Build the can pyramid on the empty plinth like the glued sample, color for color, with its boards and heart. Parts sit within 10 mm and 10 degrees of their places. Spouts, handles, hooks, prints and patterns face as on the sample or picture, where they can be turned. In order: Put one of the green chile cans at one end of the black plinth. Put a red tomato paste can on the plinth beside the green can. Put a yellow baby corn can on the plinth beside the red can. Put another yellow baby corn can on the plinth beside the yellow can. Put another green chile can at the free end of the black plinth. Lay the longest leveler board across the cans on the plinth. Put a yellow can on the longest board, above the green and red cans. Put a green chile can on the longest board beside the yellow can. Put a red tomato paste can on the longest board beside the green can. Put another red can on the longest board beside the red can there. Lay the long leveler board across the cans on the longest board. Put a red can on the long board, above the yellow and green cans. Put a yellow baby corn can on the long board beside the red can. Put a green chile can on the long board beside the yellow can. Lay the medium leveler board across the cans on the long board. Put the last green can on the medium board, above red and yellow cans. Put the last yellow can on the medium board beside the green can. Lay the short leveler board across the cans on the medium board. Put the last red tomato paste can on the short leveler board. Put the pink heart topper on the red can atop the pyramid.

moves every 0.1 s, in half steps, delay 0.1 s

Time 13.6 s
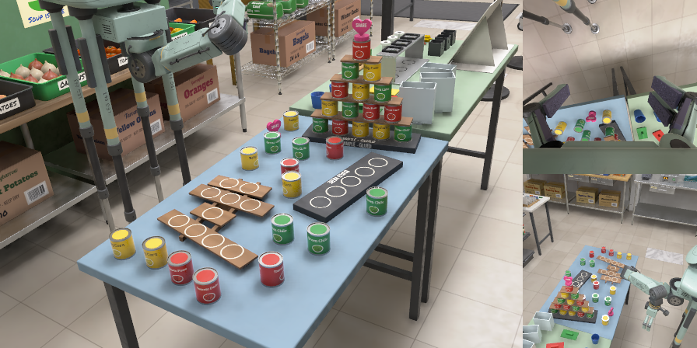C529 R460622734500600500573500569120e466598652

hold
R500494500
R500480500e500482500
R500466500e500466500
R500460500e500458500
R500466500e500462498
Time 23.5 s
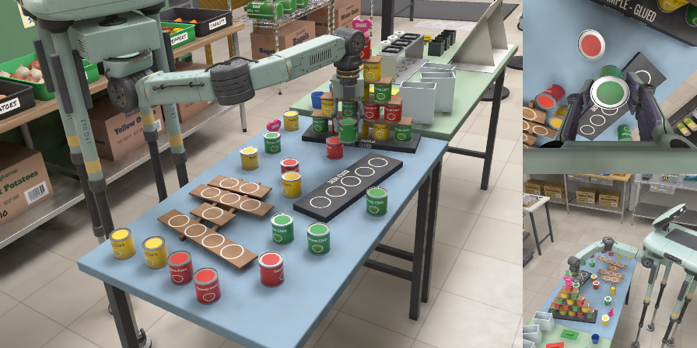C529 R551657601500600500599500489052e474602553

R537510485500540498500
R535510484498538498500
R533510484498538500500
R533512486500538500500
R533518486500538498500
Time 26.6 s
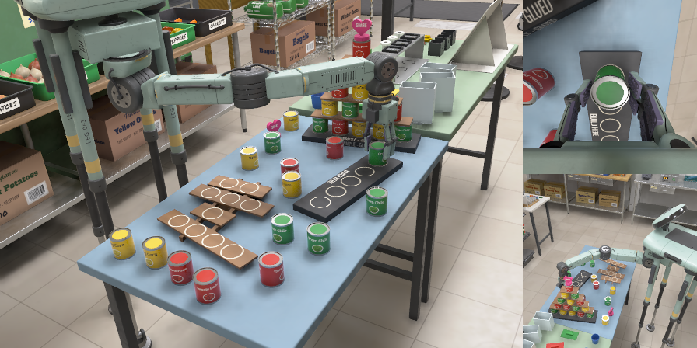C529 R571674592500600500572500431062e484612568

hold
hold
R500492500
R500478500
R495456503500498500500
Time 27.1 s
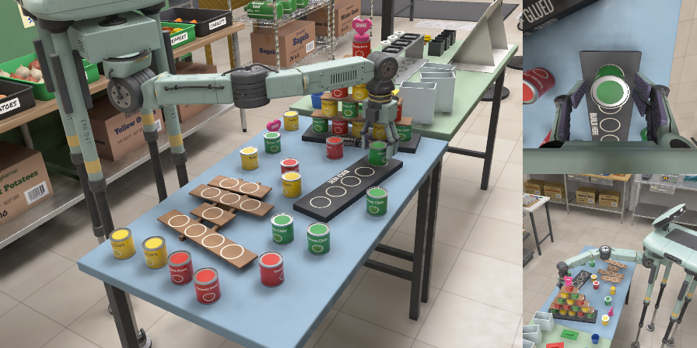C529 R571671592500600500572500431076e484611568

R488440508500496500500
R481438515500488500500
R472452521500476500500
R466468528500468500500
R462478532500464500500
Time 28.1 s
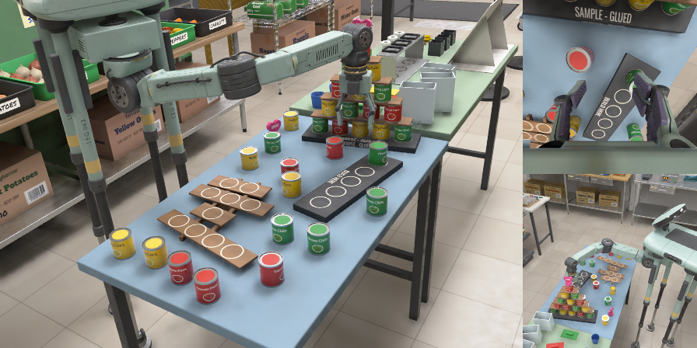C529 R555656605500600500596500472076e478601559

R459516535500462502500
R461520534500462502500
R464524530500464500500
R469530525502470500500
R478534518502480502500
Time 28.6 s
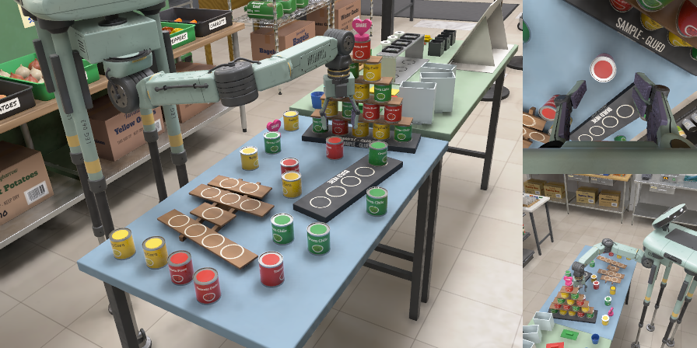C529 R545661614501600500600499506076e476604555

R486532512500490502500
R493526507
R497516504
hold
hold
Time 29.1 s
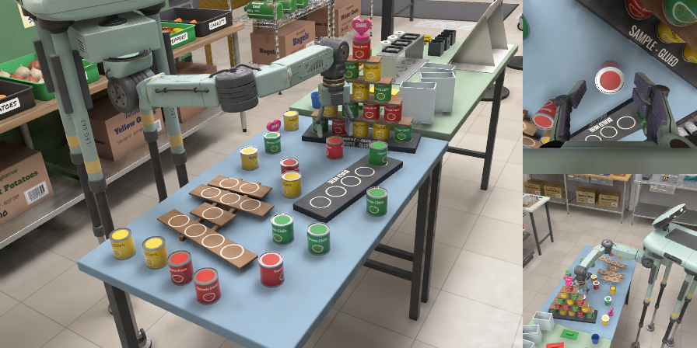C529 R542668616500600500599500513076e476607555

hold
R500514498
R500528498
R500540500
R500542500
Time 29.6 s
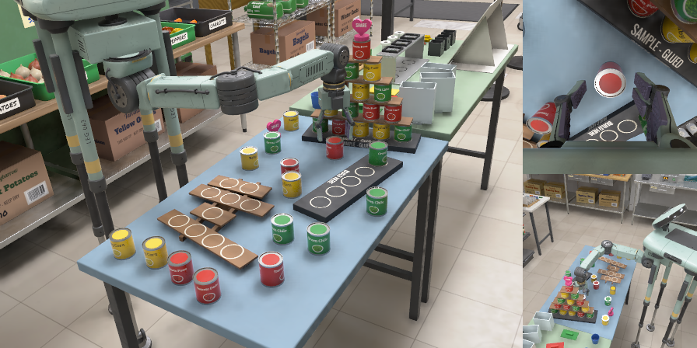C529 R542672616500600500599500512076e476609554

R500534500
R500522500
R502508500
hold
R500500500
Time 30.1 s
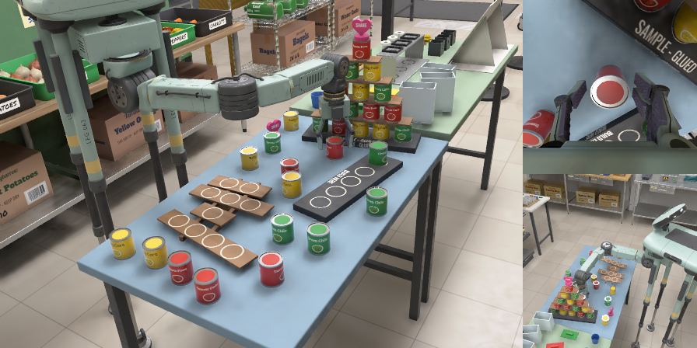C529 R542678616500600500599500513076e477613554

hold
R500500500500500500460
R500500500500500500460
R500500500500500500460
R500500500500500500460
R500500500500500500460
R500500500500500500460
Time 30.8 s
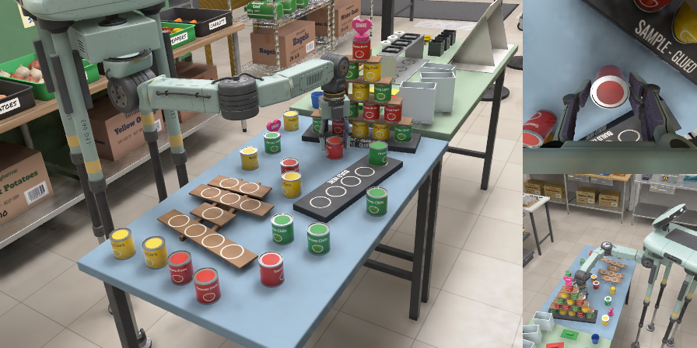C529 R542678616500600500599500513056e477613554

R500500500500500500490
R500500500500500500490
R500498500500500500490
R500486500
R500470498
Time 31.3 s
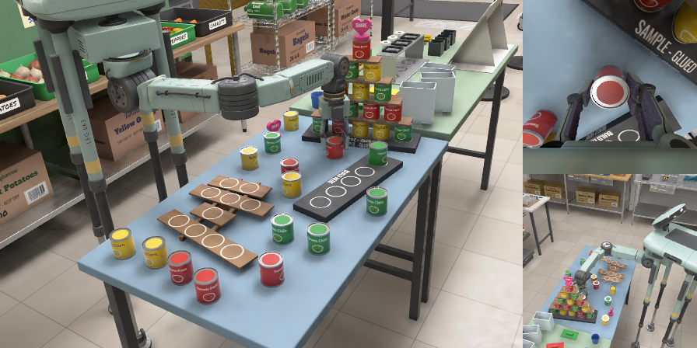C529 R542678616500600500599500513052e477613554

R504450489500504500500
R506438477500510500500
R508442465500522500500
R510454457500532500500
R511466451500536500500
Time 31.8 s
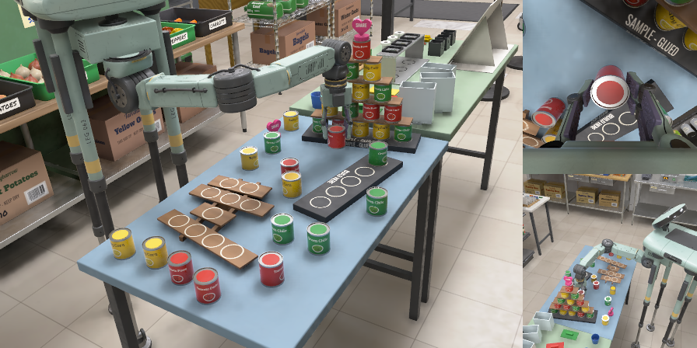C529 R543666612500600500600500504052e475606553

R511472449500536500500
R514480446500538500500
R516486444500536500500
R521492443498536500500
R524496445498536500500
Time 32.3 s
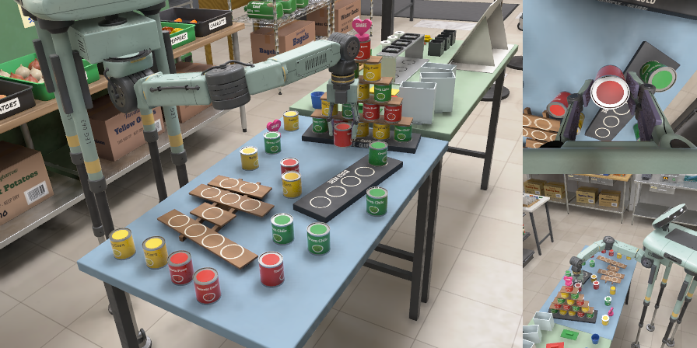C529 R547660598500600500596500471052e471603549

R528504448500538500500
R531510453500538500500
R532518459498534498500
R531524465498532498500
R525530472500522500500
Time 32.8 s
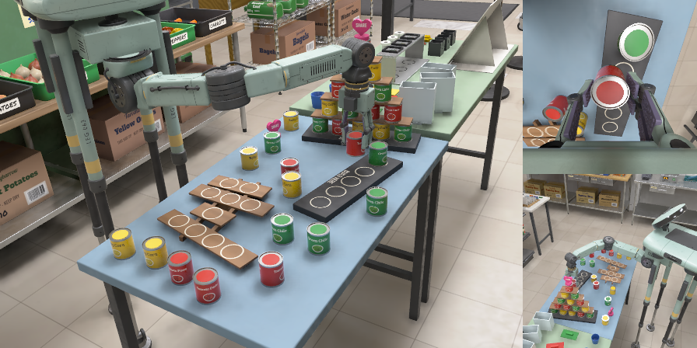C529 R554661585500600500580500440052e472604549

R520534479500514500500
R514528490
R507518497
hold
hold
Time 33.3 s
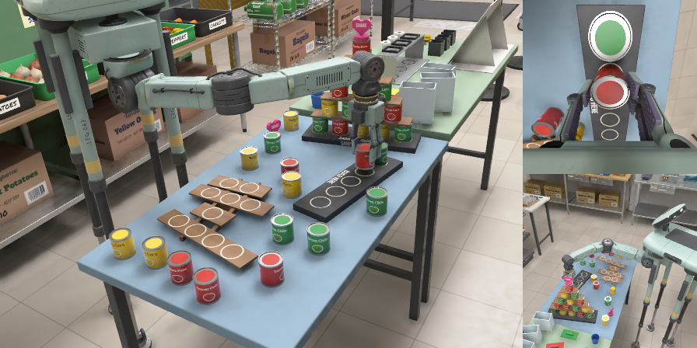C529 R559669580500600500572500431052e474608551

hold
R498510500
R498522498
R498524498
R500516500
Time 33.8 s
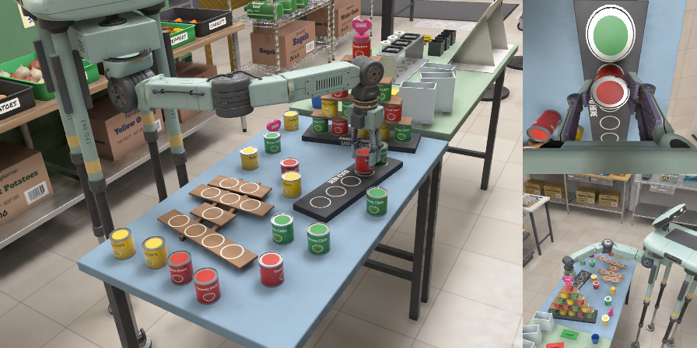C529 R559672580500600500573500431052e474609550

hold
hold
R500502500500500500524
hold
hold
